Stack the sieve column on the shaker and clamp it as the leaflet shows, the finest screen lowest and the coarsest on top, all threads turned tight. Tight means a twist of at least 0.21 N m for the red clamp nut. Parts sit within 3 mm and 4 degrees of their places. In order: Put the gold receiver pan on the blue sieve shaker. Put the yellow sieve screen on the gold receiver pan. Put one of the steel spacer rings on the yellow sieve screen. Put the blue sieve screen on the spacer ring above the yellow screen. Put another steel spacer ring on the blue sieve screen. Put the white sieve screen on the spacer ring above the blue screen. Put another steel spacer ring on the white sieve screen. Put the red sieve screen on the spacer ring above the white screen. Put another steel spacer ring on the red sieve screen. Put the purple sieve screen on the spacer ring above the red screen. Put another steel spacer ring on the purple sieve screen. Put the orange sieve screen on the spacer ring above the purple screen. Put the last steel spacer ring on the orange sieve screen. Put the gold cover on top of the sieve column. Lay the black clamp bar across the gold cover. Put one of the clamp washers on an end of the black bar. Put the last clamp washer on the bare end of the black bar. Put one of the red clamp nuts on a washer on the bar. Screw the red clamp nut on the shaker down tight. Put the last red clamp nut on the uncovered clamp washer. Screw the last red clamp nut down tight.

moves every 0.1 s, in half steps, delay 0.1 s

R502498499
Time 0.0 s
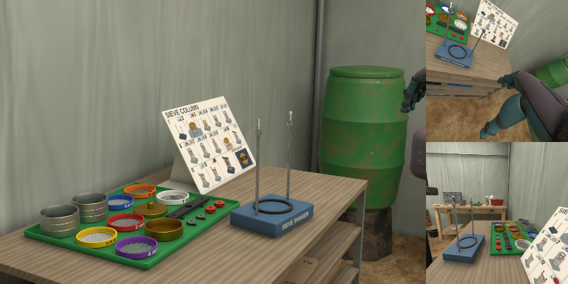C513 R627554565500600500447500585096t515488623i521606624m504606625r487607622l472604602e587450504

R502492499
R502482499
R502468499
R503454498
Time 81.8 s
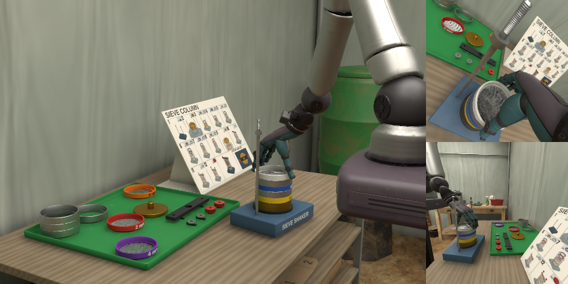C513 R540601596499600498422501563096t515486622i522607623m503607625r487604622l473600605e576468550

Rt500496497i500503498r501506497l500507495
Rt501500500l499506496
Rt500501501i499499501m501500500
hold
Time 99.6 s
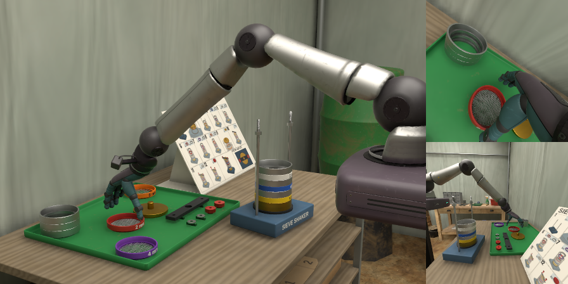C513 R438626584500600500422500563096t515482620i521611621m503612622r487613618l472609599e524514551

hold
hold
R501498502
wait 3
R503504500
R504510499
R504524499
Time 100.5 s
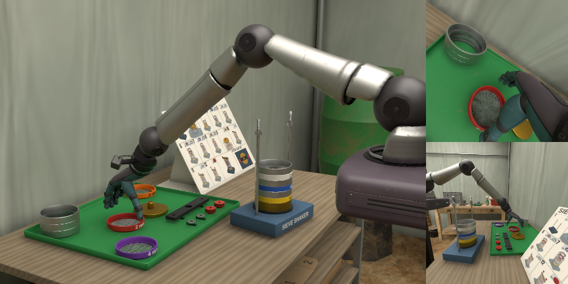C513 R438626584500600500422500563096t515482620i521611621m503612622r487613618l472609599e524515551

R503532498
R503534498
R503526498t500504502i500496503m501495503r500494503l500492505
R504518499t500512505i500490505m501489504r500488503l501487507
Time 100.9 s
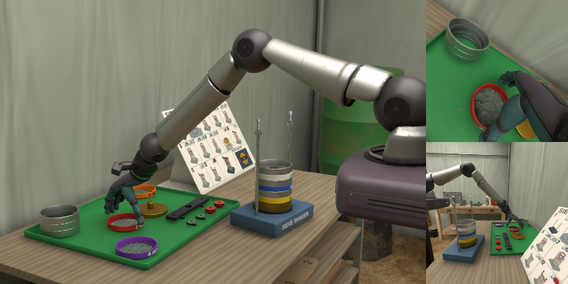C513 R438630584500600500422500563096t515482620i521611621m503612622r487613618l472609599e523517550

R504512499i500487504m500489503r500488502
Rt500511502i500487502m500490501r500489501l500489505
R503506500t500506501i500499500m500498500r500498500l499505498
R503506500t501525504i500493503m500494501
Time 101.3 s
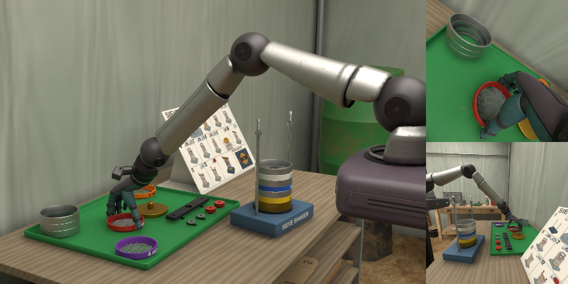C513 R438633584500600500422500563096t515488623i521602625m504602625r487599621l473592608e522519550

R503502500t502544503i499483504m500490501
R503496500t502549501i499476504m500486501
R503488500t502549500i499469504m500481499r500499500l500499500
R503470500t502551500r500496500l500497502
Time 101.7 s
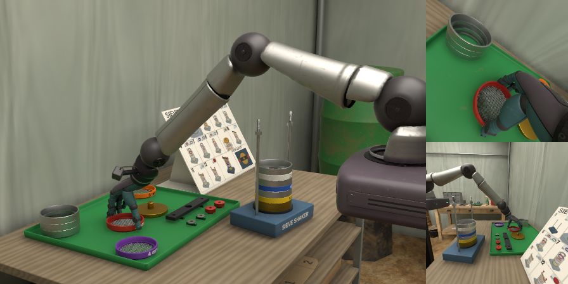C513 R438633584500600500422500563096t515491624i521605624m504602626r487599621l472599605e522519550

R504452499i499472504m500483499
R504448499m501485500
R503458498
R502474499
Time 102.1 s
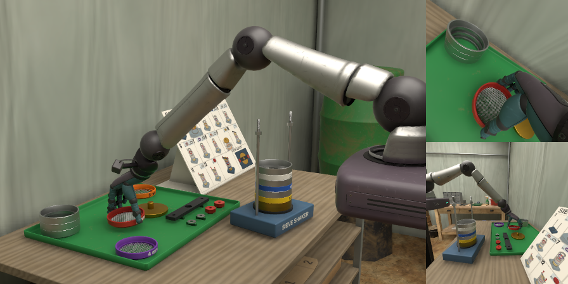C513 R438627584500600500422500563096t514489623i521602625m504600625r487596621l472596606e524515550

R502486499
hold
hold
hold
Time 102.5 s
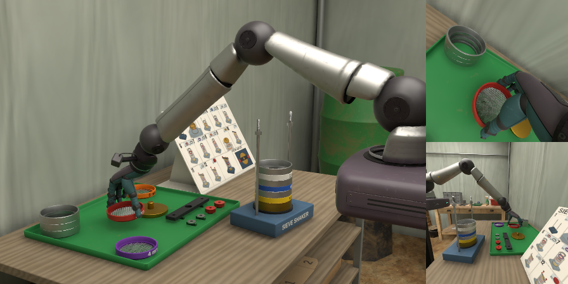C513 R438624584500600500422500563096t514489623i521602625m504600625r487596621l472596606e525513550

R512490503e509492508
R526482505e516478508
R552466513498500501500
R578452517
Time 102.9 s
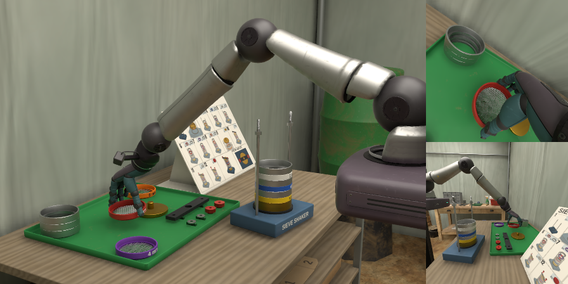C513 R440623584500600500422500563096t514489623i521602625m504600625r487596621l472596606e526511551

R600440523498500501500t504554501i499475504
R614434525497500502500
R622432529497500502500r500493501
R626432528495500504500
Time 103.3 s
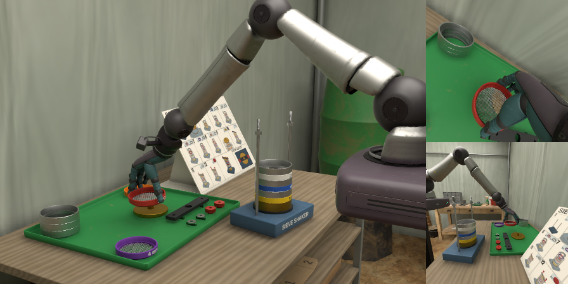C513 R458612589499600499422500563096t515489623i521602625m504600625r487596621l472596606e535494550

R627434530
R627434530497500502500
R627436530497500502500
R627438530497500502500
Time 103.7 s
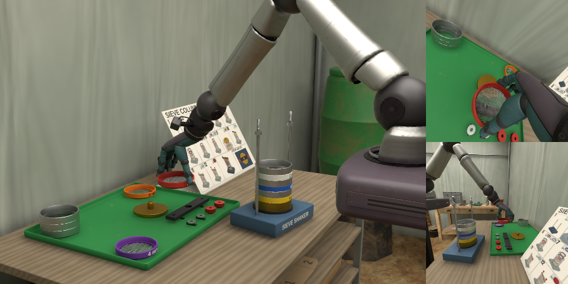C513 R477602594497600497422499563096t516489623i521602625m504600626r487595622l472596606e549481550

R630440530495500504500
R630444530t501554501r501496500
R633446531497500502500
R634452525497500502500
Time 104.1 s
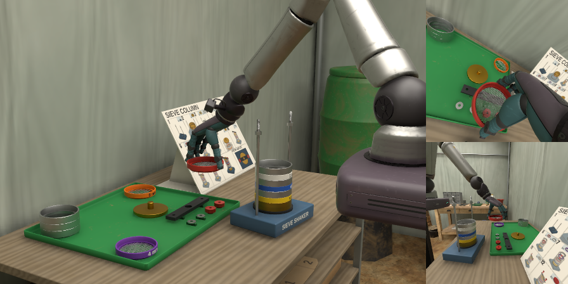C513 R495594598495600495423499563096t516489623i521602625m504600626r487595622l472596606e567476556

R638460517495500504500
R640470508
R639482496495500504500e669512499
R635494487e651512485
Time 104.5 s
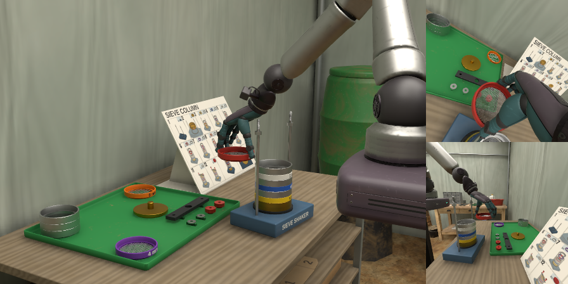C513 R519587601494600493422499563096t516489623i521602625m504600626r487595622l472596606e602474561

R620504478t500554501e624512480
R601508475
R572510476
R547510483
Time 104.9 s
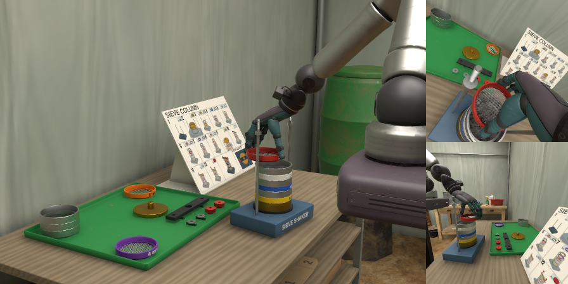C513 R536588598493599492422499563096t515489623i521602625m504600626r487595622l472596606e619475557

R524508489
hold
hold
R502500499
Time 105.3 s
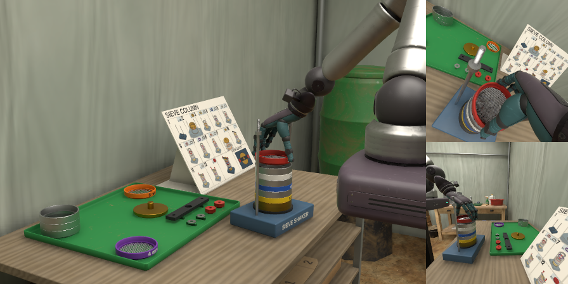C513 R539589596493599492422500563096t514489623i521602625m504600626r487595622l472596606e621475556

hold
hold
Ri498476504
hold
R500500497
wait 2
Rt502554501
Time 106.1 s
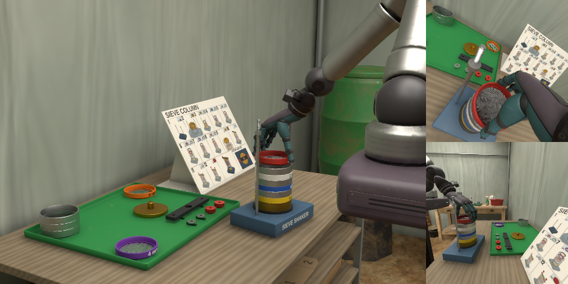C513 R539590596493599492423500563096t514489623i521602625m504600626r487595622l472596606e620475556

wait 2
R499504498502500499500
R500508497
R500512497
R500514497502500499500
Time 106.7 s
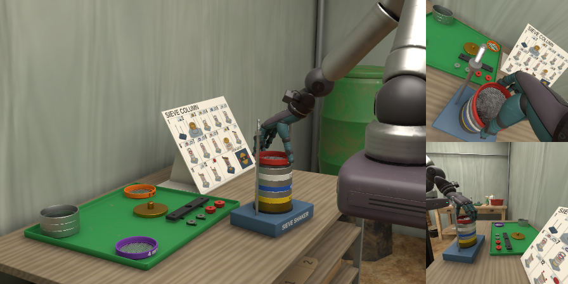C513 R539590596494600493422500563096t515489623i521602625m504600626r487595622l472596606e618474556

R500512497
R500512497
hold
Rt501541503i499482503m501489500r500497500
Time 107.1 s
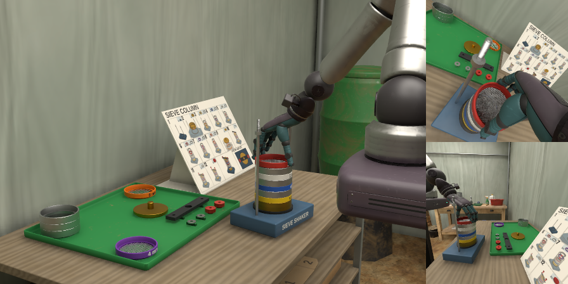C513 R539593596494600493422500563096t515489623i521602625m504600626r487595622l472596606e611472556

Rt500514503i500494501m500496500r500499500
Rt500499500i500501500m500501500r500501500l500501500
R502502499t500498499i500504499m500504500r500503500l500503499
Rt500497498i500506498m500506500r500505500l500504498
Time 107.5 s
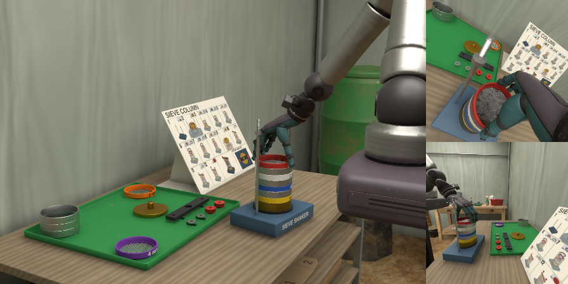C513 R539593596494600493422500563096t514486622i521603625m504600625r487595621l472597606e611472556

Rt500495496i500510495m500511496r500515497l500511493
Rt501495497i500507496m500508497r500514497l500509494
Rt502497499i500504498l500507496
Ri500502498l500503498
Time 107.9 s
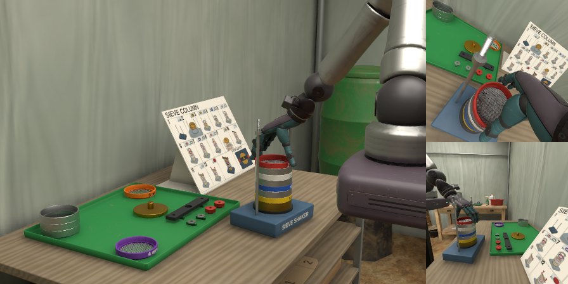C513 R539593596494600493422500563096t515480619i521609623m504611623r487611619l472607600e611472556

Rt502501501l500502499
Ri500503498
Rt500501500
Rt498501500
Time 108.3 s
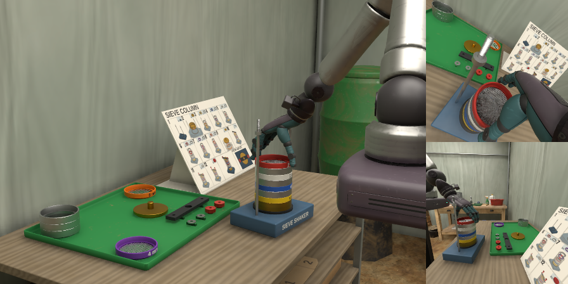C513 R539593596494600493422500563096t517481620i521608623m504612623r487612619l472610598e611472556

hold
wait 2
R502486499
R499472498
R493456500
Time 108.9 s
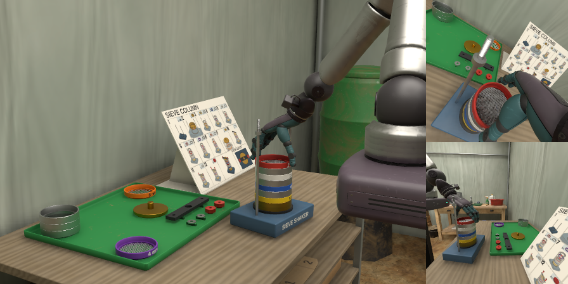C513 R539592596494600493422500563096t515482620i521608623m504612623r487612619l472610598e614473556

R480450503
R447456509501498502500
R414468515t500504502i500494502m500493503r500495503l500491506e457504522
R382486516504494502500t500512505i500487502m500487503r500489503l501487508e409500533
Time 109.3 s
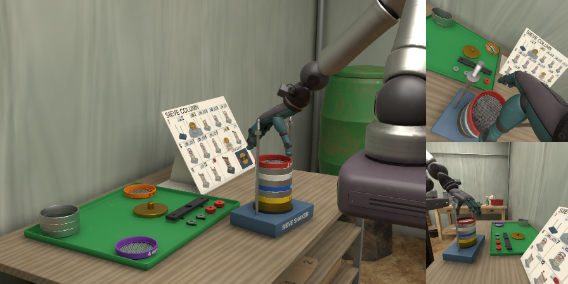C513 R533585598494600494422499563096t515483620i521605624m504610623r487611619l472608600e617474557

R364498512505492504500i500487501m500488502r500488502e377498532
R355510503508490504500t500511502i500490499m500487500r500488501l501491504e349492518
R357516492509488506500t500508500i500491499m500488500r500487500l500491504e326486495
R372520478509488506500t499510500i500488500m500488500r500488500l500492503
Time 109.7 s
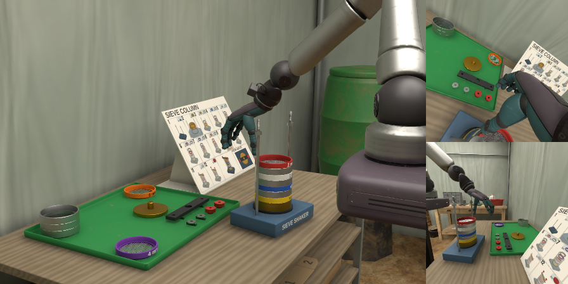C513 R513586599493600495420497560081t516496625i521590625m504595625r487597622l473595607e603474561

R390518470508490507500t499511500i500487500m500488500r500488500l500486501
R402514466508492507500t500511500i500488500m500488500r500488500l500488500e343488437
R397516462508490507500t500510500i500488500m500488500r500488500l500490499e355502439
R387524455509490506500t500510500i500488500m500488500r500488500l500489500e359518441
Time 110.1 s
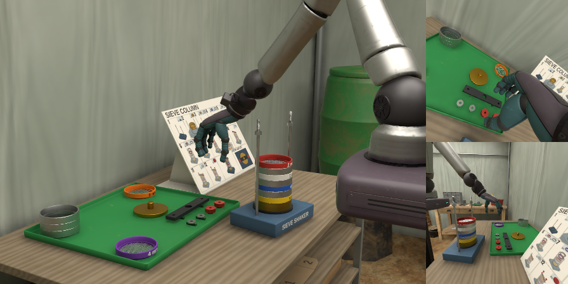C513 R493590594489599499416492554049t515510625i521573625m504577625r487578622l472578609e569472552

R376534450509488506500t500510500i500495500m500488500r500488500l500493500e356532440
R368538446509488506500t500510500i500496500m500495500r500495500l500495500e364544442
R366538448509488508500t500511500m500495500r500495500l500496500e375552446
R367538449509488508500t500504499i500497499m500498499r500497500e386558450
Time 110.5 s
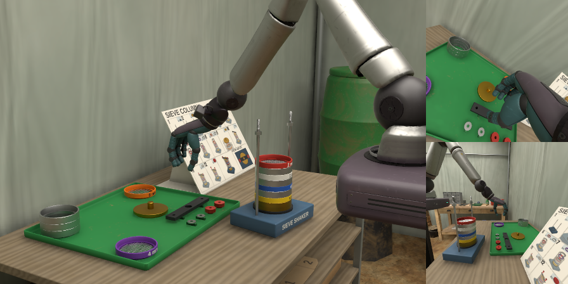C513 R472596587486599502413487548028t515523625i521566625m504567625r487568622l472569609e548478544

R367540452509488508500t501516495i500490497m500493498e395564453
R365540453508486507500t500505499i500498500m500499500e405570459
R364540454508486507500t501516496i500494499m500497499e411576464
R365540456508488507500t500496502i500505501m500502501e419580468
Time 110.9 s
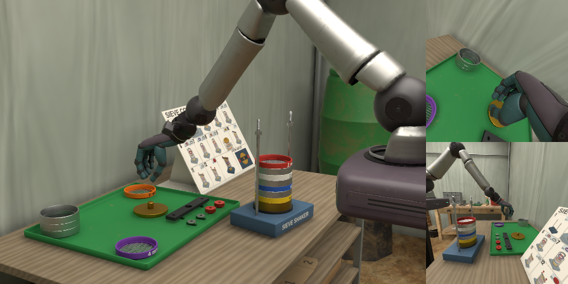C513 R453601580483598505411482542014t515533622i521560624m504563625r487565622l472567609e536485539

R366540458507488510500e425586473
R366540458507488510500
R367540459506490508500i500502501
R369540461505492506500
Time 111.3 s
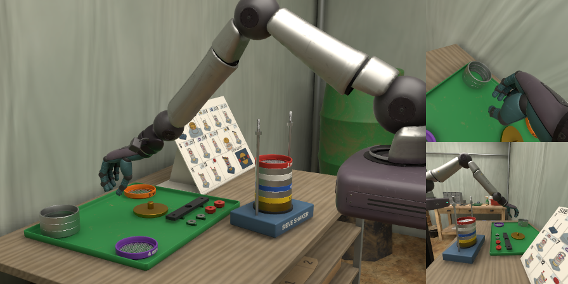C513 R428609573478597507409477534020t515530624i521564625m504564625r487565622l472567609e521502534

R382536466504494505500
R398532471
R426522481
R450516490
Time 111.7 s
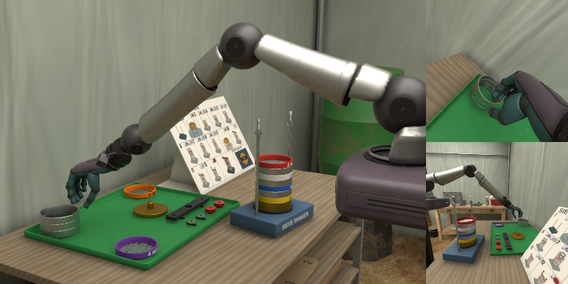C513 R411615567476597508408475532020t515529624i521565626m504564625r487565622l472567609e516517535

R474508495
R489504498
hold
hold
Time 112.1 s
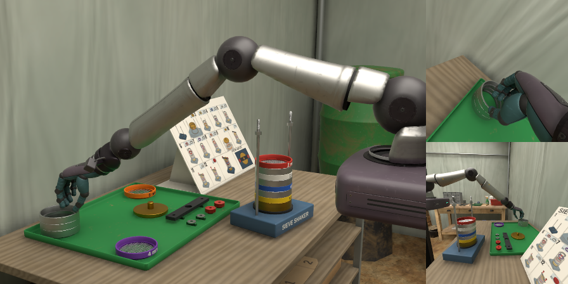C513 R407616567476597508409475532020t515529624i521565626m504564625r487565622l472567609e515521535

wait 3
R504496502
R507496502
hold
hold
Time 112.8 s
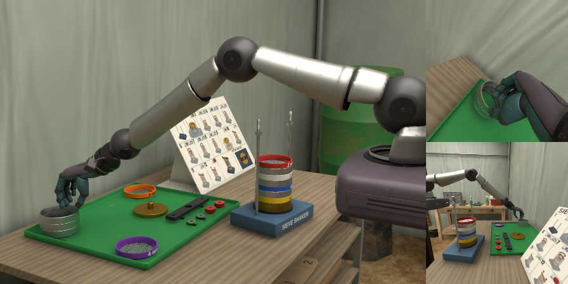C513 R407616567476597508409474532020t515529624i521565626m504564625r487565622l472567609e515521535

R503498500
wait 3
R503504500
R504512499
R504524499
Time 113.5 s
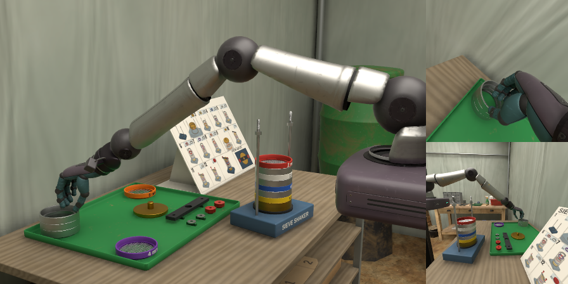C513 R407616567476597508409474532020t515529624i521565626m504564625r487565622l472567609e514521535

R504532499
R503532498
R503526498
R503516498
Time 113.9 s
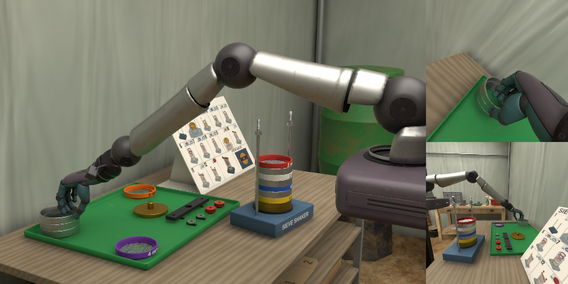C513 R407622567476597508409475532020t515529624i521565626m504564625r487565622l472567609e513525534

hold
hold
Rt500504500i500494500m500495500r500495500l500495500
hold
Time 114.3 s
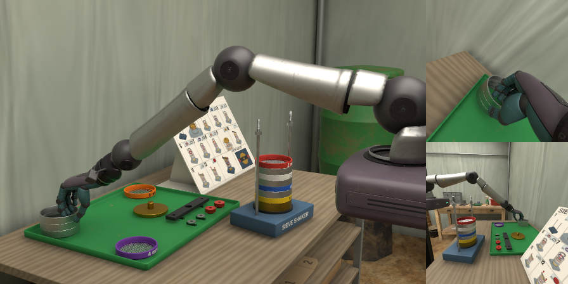C513 R407623567476597508409474532020t515529624i521564626m504564625r487565622l472567609e513526534

Rt500504500i500494500m500495500r500495500l500495500
Rt500503500i500494500m500495500r500495500l500495500
Rt500503500i500494500m500495500r500495500l500495500
Rt499503501i500493500m500495500r500495500l500495500
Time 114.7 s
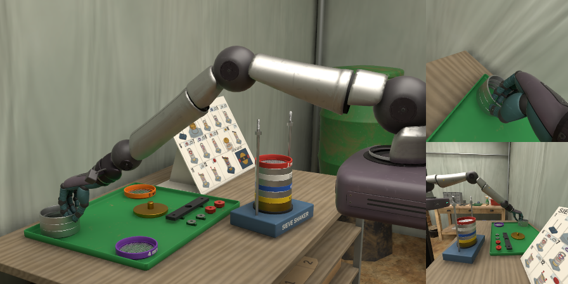C513 R407623567476597508409474532007t516534624i521556626m504557625r487558622l472559609e513526534

Rt499504500i500496499m500495500r500494500l500495500
Rt500502499i500497498m500500499r500493500l500493500
Rt501507497i500495497m500500499
Rt502513496i500496498m500500499r501497499l501497500
